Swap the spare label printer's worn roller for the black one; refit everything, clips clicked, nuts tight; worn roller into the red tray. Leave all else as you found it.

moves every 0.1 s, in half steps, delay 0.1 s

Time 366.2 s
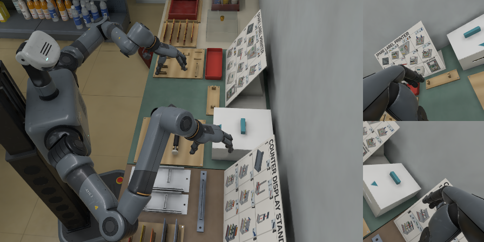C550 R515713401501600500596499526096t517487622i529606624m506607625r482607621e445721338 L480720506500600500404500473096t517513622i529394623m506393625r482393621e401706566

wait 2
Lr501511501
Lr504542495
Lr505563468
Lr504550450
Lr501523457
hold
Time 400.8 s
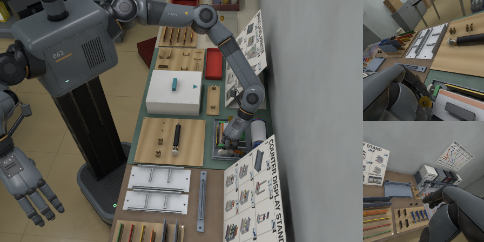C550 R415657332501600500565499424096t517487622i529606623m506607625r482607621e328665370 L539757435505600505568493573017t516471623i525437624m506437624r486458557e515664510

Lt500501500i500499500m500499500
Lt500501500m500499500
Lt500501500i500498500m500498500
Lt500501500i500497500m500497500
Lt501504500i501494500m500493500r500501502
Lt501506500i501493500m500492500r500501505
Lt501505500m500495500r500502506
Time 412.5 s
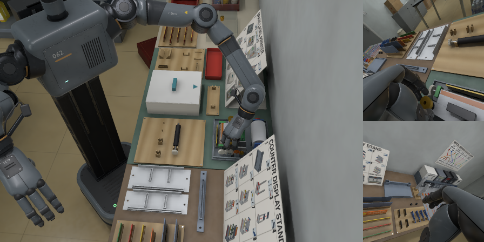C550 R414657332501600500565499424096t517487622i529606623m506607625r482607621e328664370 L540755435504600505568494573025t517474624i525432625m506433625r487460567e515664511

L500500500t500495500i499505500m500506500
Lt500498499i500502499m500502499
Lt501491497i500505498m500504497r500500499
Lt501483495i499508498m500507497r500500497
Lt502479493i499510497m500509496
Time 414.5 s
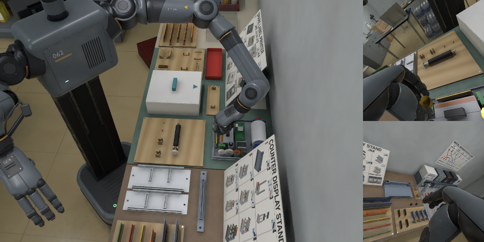C550 R415657332501600500565499424096t517487622i529606623m506607625r482607621e328664370 L530745445507600500600493505017t517470623i525435625m506438624r487458557e516656510

L419498585502604501500e500462524
L413498591502596501500
L409500593502588501500
L408500594502582501500
L408500594502574501500
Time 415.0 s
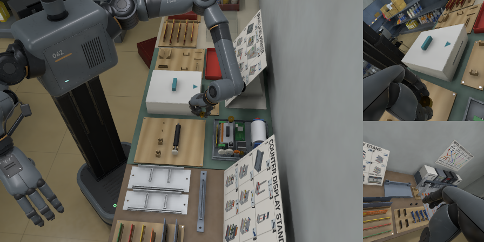C550 R414657332501600500565499424096t517487622i529606623m506607625r482607621e328664370 L507745468506600494569492428017t517470623i525435625m506438624r487458557e514647521

L409500593503570502500
L408500594503566502500
L408498594502562501500
L409498593502558501500
L409500593502556501500e489494526
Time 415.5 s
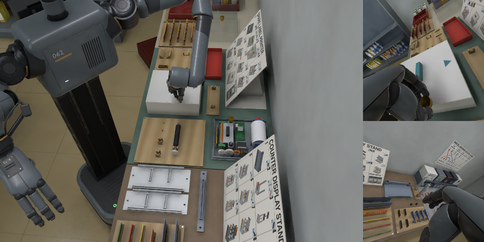C550 R414657332501600500565499424096t517487622i529606623m506607625r482607621e328664370 L483745493502600493516493402017t517470623i525435625m506438624r487458557e510643532

L421510579502548501500e497506508
L448528551502530501500
L472540527502516501500
L490536510
L499524502
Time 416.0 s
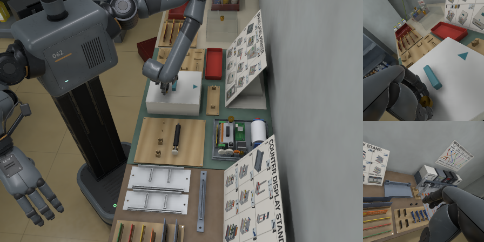C550 R414657332501600500565499424096t517487622i529606623m506607625r482607621e328664370 L471752505500600493490493401017t517470623i525435625m506438624r487458557e511648531

hold
hold
L500508500
hold
L500506500t502490498i500506499m500504499
L500504500t500499500i500500501m500500501
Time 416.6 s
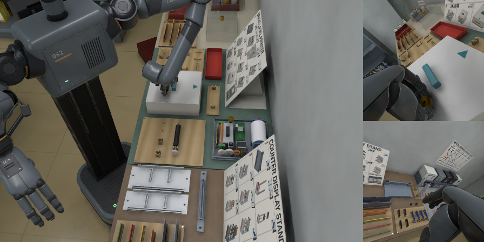C550 R414657332501600500565499424096t517487622i529606623m506607625r482607621e328665370 L471752505500600494490494401017t517471623i525436625m506438624r487458557e512648530

L500502500t500501500i500499500m500499500
Lt500501500i500498500m500498500
Lt500501499i500497499m500498499
Lt500502500i500496500m500497500
Lt500506500i501492500m500493500r500501504
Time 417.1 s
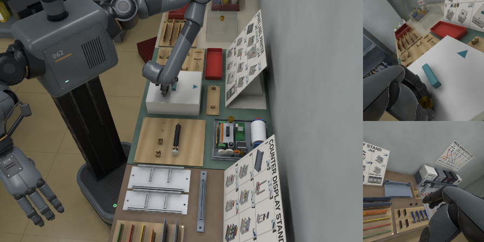C550 R414657332501600500565499424096t517487622i529606623m506607625r482607621e328665370 L471752505500600493490493401022t516474623i525435624m506436624r487458557e512648530

Li501491501r500501505
L502486501t500503500i501491501m500494500r500501505
L503462499i501493501m500496500r500501505
L521450488499506502500i500499500m500499500r500501504
L555460470500518500500i500503500r500500503
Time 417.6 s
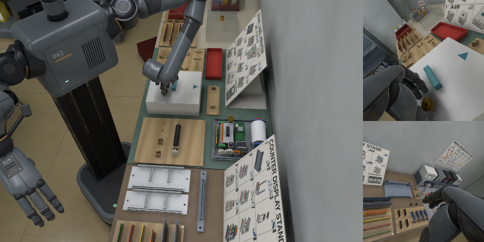C550 R415657332501600500565499424096t517487622i529606623m506607625r482607621e328664370 L471747505499600493490493401036t516479624i526424625m506428624r487460564e509643535

L586478453500528500500
L604492441500532500500r500500501
L614498438500534500500i500501500
L615500436500536500500
L613500439498538499500e508490474
